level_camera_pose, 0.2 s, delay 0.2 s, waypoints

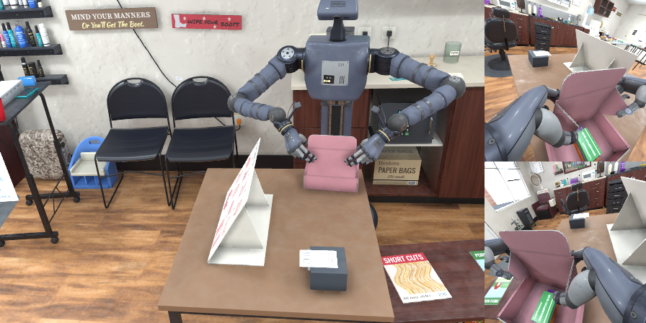R 230 873 1558, 74 67 -13, -20 3 -98, 52, tips 15 13 125, 24 80 126, 6 80 125, -10 40 66, -22 39 60. L 372 872 1515, -68 66 31, 39 -4 92, 54, tips 15 -11 125, 24 -79 125, 6 -80 126, -10 -40 66, -21 -39 60. Base. Camera 1828, -3 49 87, 100 6 0
R558718639574567487480503402052t500500500i500500500m500500500r500500500l500500500 L593718629432566531539496592054t500500500i500500500m500500500r500500500l500500500 B500500500

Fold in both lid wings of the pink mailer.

R557718641571570501499503400030t501516498i499489499m500491498r500500497l501500497 L594718629442570542555497583054t500499500i499501500
